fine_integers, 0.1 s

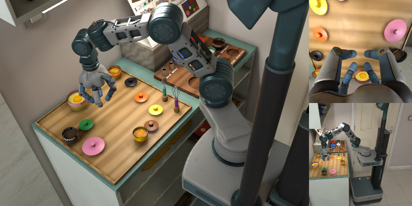R 584 99 934, -1 0 -100, 72 70 0, 36, tips 0 -27 157, 27 0 157, 0 27 157, -28 0 157. Base. Camera -188 668 1838, 46 -53 -72, -80 -60 -7
58447,9881,93363,-12165,-28901,11,3562,0,-2726,15715,2738,0,15710,0,2735,15720,-2755,0,15730,0,0,0

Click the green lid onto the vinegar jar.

60206,14791,92653,-12157,-28949,-65,3573,0,-2739,15717,2730,0,15685,0,2722,15653,-2695,0,15746,-7,2,-4
